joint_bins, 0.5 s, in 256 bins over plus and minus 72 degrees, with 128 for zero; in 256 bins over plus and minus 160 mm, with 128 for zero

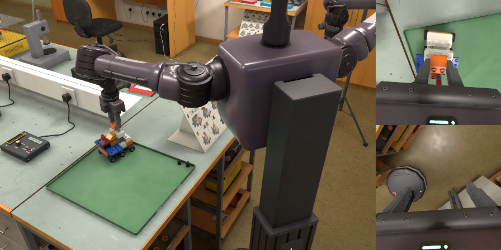R joints -5 117 -4 107 -73 23 110, 389 -475 302, 0 0 -100, 0 -100 0, 110. L joints 102 55 -126 78 -65 12 -131, 520 410 146, 0 0 -100, -90 -43 0, 30. Torso joints 814. Base. Camera -724 498 970, 78 -25 -57, -32 -95 -3

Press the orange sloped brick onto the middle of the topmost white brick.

128 128 128 128 128 128 128 255 126 127 128 127 130 128 126 3 128 128 128 128
